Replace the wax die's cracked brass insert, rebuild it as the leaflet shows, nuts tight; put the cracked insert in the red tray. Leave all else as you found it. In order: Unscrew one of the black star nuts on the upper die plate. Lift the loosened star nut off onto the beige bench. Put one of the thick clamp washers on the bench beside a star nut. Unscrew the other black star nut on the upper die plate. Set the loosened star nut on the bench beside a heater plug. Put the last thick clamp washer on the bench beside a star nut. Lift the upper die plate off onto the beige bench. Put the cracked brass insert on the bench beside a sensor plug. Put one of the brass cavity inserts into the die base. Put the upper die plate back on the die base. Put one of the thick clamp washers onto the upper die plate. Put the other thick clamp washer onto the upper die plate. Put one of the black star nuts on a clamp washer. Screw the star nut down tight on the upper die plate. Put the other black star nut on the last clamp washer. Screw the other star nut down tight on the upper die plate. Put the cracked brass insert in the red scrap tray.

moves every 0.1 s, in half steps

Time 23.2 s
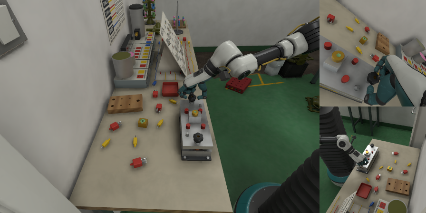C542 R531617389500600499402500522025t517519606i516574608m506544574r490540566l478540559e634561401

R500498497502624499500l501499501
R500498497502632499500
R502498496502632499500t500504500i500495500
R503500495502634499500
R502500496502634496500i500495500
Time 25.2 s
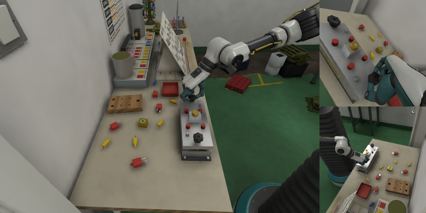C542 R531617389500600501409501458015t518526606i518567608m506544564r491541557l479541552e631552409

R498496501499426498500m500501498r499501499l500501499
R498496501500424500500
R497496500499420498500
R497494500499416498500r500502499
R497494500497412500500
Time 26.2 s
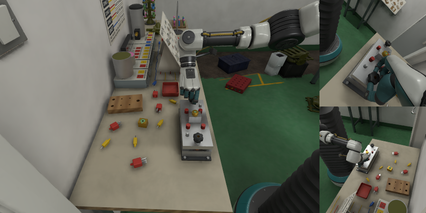C542 R530617389499600500504500400017t519525606i518568608m506545562r490543556l478541551e600550391

R500496500502566499500t499495500i500504500
R501494502502592499500t497493501i499506500m500499504r500498502l500499502
R504494499497594500500t498496500i499506499m500498507r500497504l501498505
R505492496496590501500i499503500m500499509r500499505l500499504
R502496496498586501500r500499504
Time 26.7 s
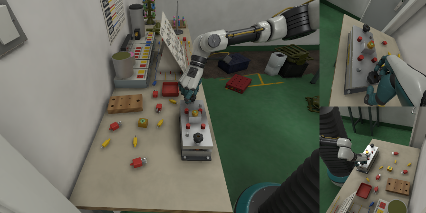C542 R530617389500600501438501421025t516519607i517575607m506543570r490541560l478540555e619550406

R502496496498582501500i500499500m500501505l500500502
R500496497498578501500m500500503r500500502
R502496499498576501500r500500502
R500496497498576501500r500500502l500500502
R500498497500578500500r500500502
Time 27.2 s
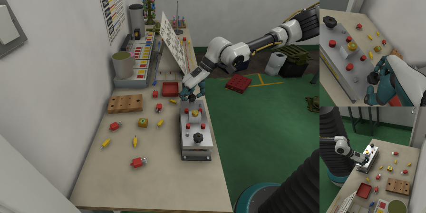C542 R531617389500600499403500474025t516519606i517574607m506543574r490540563l478540558e631552409

R500498497500580500500r500500502
R502498499502588499500r500500502l501500501
R502498499502604499500r500500502
R502498499502620499500
R502500499502630499500l500499501
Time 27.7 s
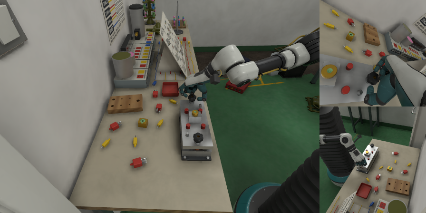C542 R531617389500600499416500554025t516519606i517574607m506543574r490540566l479540559e633567393

R500498497502634499500t500505500i500495500
R501498494502634499500
R502498493500634497500i500495500
R502500493502634496500t500499500i500495500
R502498496502622496500i500499500
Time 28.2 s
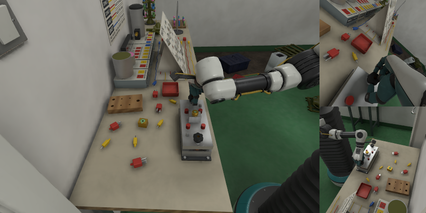C542 R531617389499600500511500599019t516522606i517568608m506543574r490540566l478539560e613572366

R502496496502576496500t501502499i501497499m500500498r500500498l500501498
Rt501507498i501494497m500500497r500500497l501500497
Rt501510497i502491496m500500497l501501497
R505494496i502490497m500500497r500500497l501501497
Ri501490497m500500497r500500497
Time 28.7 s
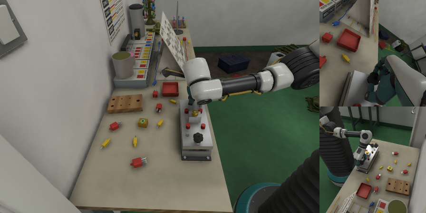C542 R531617389500600500533500595016t517524606i518567607m506543570r490540562l479540556e604568361

R503496498500466500500t500508498m500500497l500500498
R502496499498418501500i501490496m500500497r500500497l500500498
R503496500498380501500t500509497i502489495m500500497l500500498
R503496500500368500500
R503496500500366500500i502489496m500500497r500501497l500501498
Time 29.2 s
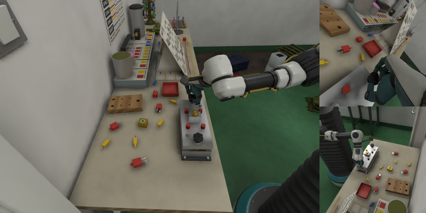C542 R531617389500600500457501590015t518525606i517567608m506543566r490540559l479540553e620573371

R501496502501366502500
R500496500501368502500
R500496500500368500500m500501498r499501499l500501499
R500496497498382501500
R500496497498398501500
